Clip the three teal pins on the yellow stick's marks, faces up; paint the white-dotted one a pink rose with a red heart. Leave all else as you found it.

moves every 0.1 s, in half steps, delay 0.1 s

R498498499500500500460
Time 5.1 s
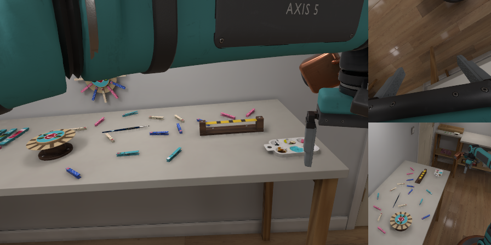C523 R564563336500600500407500537110

R487500506500504500460
R472502517500508500460
R443506539500516500460
R414512560500524500466
R390518579500532500500
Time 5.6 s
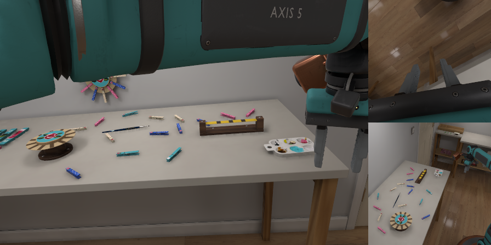C523 R557564341500600500410500544030

R376522588501536498500
R372524593503538499500
R370522593503538499500
R369522594502538501500
R369522594502538501500
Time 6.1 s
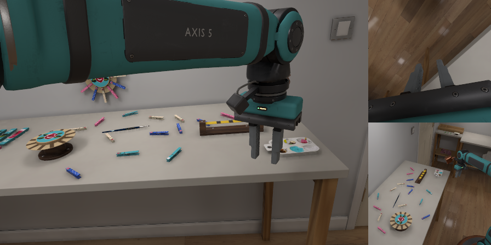C523 R533569358501600500423501564030

R369524594502540501500
R367524594502540501500
R367524594502540501500
R369524594501538503500
R369524594501538503500
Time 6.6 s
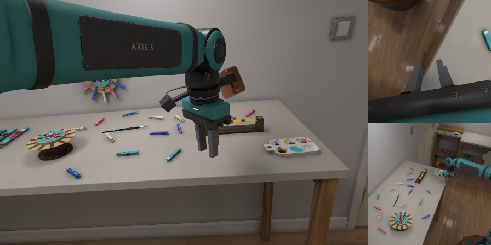C523 R506574378501600500445501583030

R369522594501538503500
R368522596502540501500
R368524596502540501500
R370524597500540500500
R371524595500538500500
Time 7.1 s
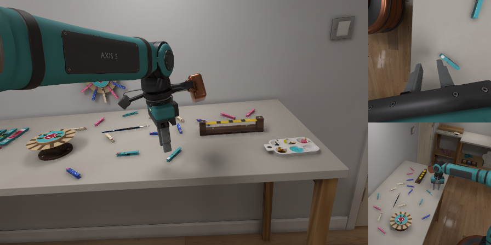C523 R476580400501600500473500596030

R374524594502538501500
R378522589502536501500
R395518576501532503500
R419512558501524503500
R451508535501514503500
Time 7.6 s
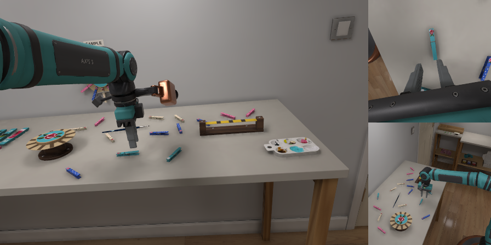C523 R452585418501600500498500600030

R477502517
hold
hold
R501498498
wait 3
R501496496
hold
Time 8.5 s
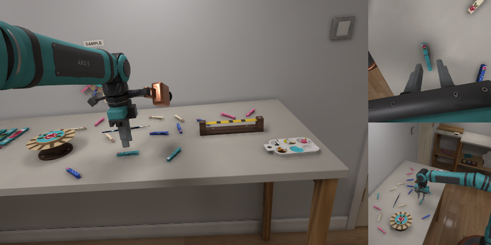C523 R449586420500600500500500600030

hold
hold
R501500498
R500518494
R499536491
R499548491
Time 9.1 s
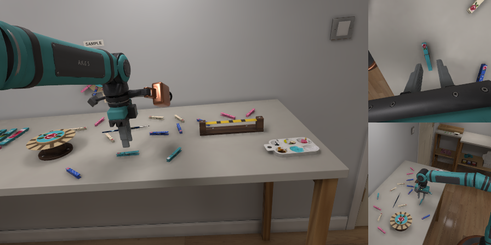C523 R449587419500600500500500600030

R500546494500502500500
R500530496
R501514498
hold
hold
